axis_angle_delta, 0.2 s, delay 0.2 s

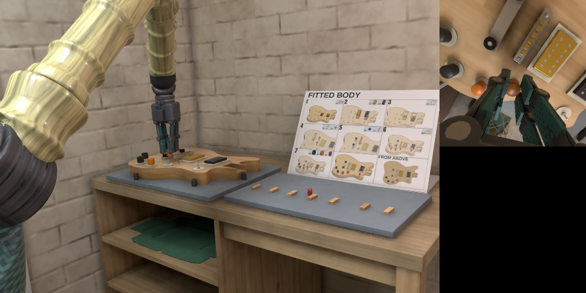R 801 29 996, 1 0 -100, 10 -99 0, 19. Camera -277 -815 1257, 84 51 -20, 50 -86 -6

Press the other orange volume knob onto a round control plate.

position: -1.5 -0.2 -1.0; gripper: 0.0
